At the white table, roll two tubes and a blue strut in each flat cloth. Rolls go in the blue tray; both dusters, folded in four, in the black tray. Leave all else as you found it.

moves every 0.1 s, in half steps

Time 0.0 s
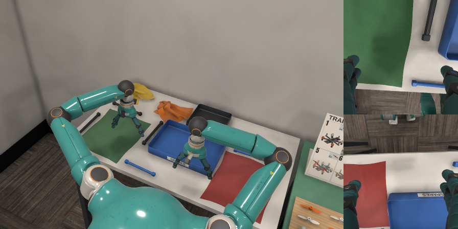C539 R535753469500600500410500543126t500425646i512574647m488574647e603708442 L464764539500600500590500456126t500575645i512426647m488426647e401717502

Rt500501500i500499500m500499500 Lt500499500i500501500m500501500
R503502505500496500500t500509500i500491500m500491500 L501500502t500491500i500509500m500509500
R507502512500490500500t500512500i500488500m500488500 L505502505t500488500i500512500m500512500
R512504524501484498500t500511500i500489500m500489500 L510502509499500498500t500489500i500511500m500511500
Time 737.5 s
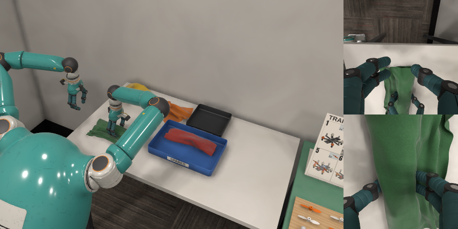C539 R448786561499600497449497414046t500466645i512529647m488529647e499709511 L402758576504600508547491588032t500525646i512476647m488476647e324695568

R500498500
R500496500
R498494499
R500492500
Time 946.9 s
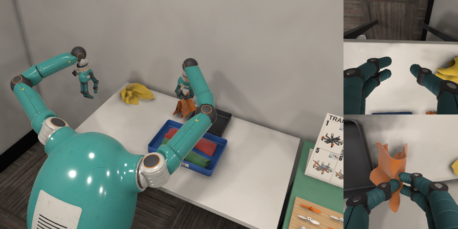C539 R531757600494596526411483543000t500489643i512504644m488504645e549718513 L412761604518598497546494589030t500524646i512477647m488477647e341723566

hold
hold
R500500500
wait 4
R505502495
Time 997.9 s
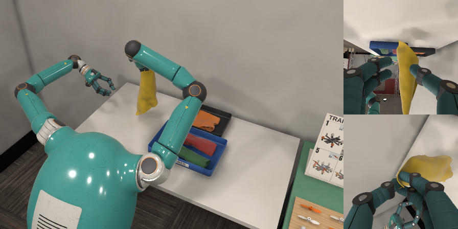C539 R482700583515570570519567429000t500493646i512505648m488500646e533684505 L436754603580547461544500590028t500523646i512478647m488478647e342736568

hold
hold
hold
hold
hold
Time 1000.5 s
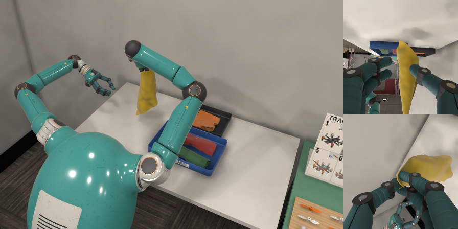C539 R482700583515570570519567429000t500493646i512505648m488500646e533684505 L436754603580547461544500590028t500523646i512478647m488478647e342736568

hold
hold
hold
hold
hold
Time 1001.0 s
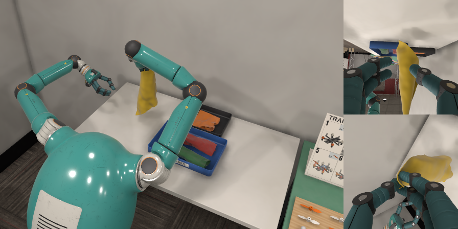C539 R482700583515570570519567429000t500493646i512505648m488500646e533684505 L436754603580547461544500590028t500523646i512478647m488478647e342736568

hold
hold
hold
hold
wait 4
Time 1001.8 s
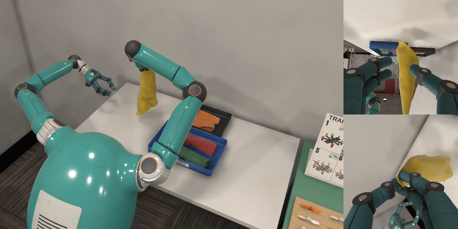C539 R482700583515570570519567429000t500493646i512505648m488500646e533684505 L436754603580547461544500590028t500523646i512478647m488478647e342736568

hold
hold
hold
hold
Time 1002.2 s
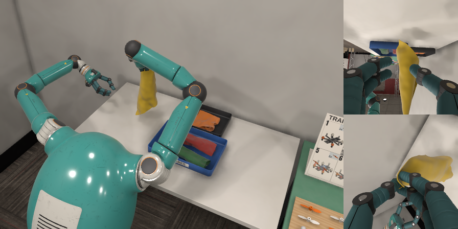C539 R482700583515570570519567429000t500493646i512505648m488500646e533684505 L436754603580547461544500590028t500523646i512478647m488478647e342736568

hold
hold
hold
hold
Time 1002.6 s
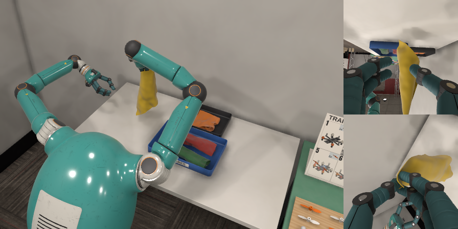C539 R482700583515570570519567429000t500493646i512505648m488500646e533684505 L436754603580547461544500590028t500523646i512478647m488478647e342736568

hold
hold
hold
hold
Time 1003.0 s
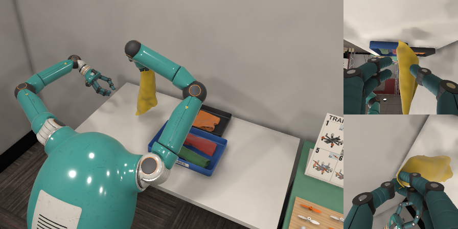C539 R482700583515570570519567429000t500493646i512505648m488500646e533684505 L436754603580547461544500590028t500523646i512478647m488478647e342736568

hold
hold
hold
hold
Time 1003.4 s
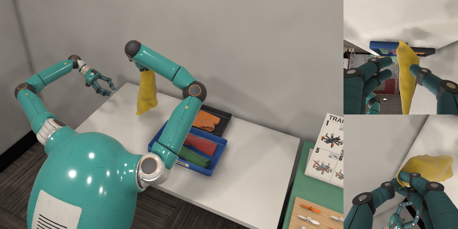C539 R482700583515570570519567429000t500493646i512505648m488500646e533684505 L436754603580547461544500590028t500523646i512478647m488478647e342736568

hold
hold
hold
hold
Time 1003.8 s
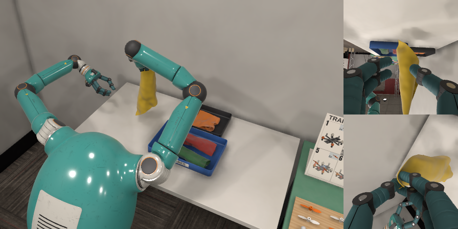C539 R482700583515570570519567429000t500493646i512505648m488500646e533684505 L436754603580547461544500590028t500523646i512478647m488478647e342736568

hold
hold
hold
hold
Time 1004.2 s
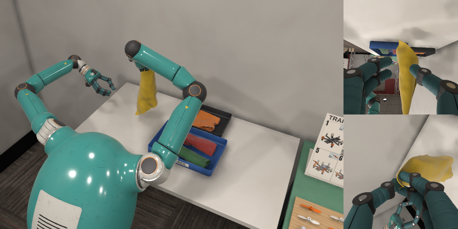C539 R482700583515570570519567429000t500493646i512505648m488500646e533684505 L436754603580547461544500590028t500523646i512478647m488478647e342736568

hold
hold
hold
hold
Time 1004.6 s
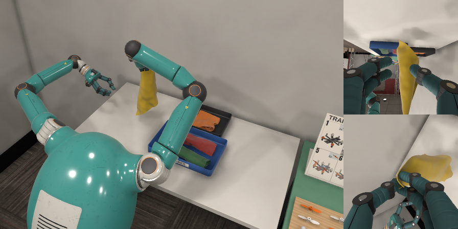C539 R482700583515570570519567429000t500493646i512505648m488500646e533684505 L436754603580547461544500590028t500523646i512478647m488478647e342736568

hold
hold
hold
hold
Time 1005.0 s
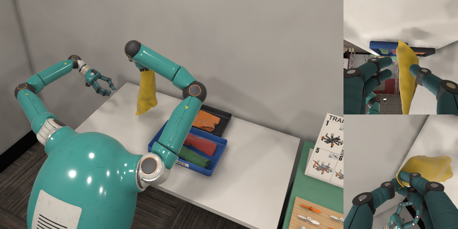C539 R482700583515570570519567429000t500493646i512505648m488500646e533684505 L436754603580547461544500590028t500523646i512478647m488478647e342736568

hold
hold
hold
hold
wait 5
